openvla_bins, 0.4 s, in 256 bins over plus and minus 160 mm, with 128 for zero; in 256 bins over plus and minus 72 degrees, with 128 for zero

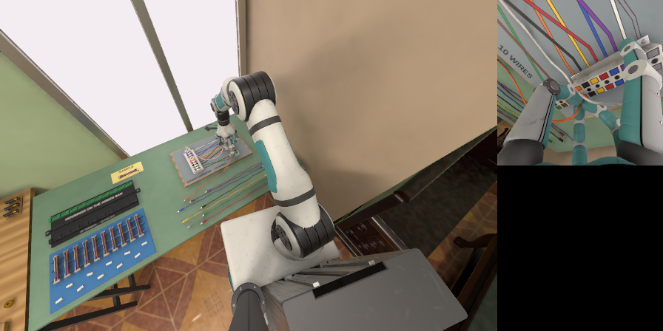R -111 -125 992, 8 62 78, 82 -49 30, 3, tips 0 -8 132, 91 -30 144, 6 7 132, -7 7 133, -90 -30 144. Base. Camera 832, 0 -52 -85

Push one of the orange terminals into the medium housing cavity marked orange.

128 131 132 128 128 128 7 128 128 128 128 128 128 128 128 128 128 128 128 129 128 129 128 128 128
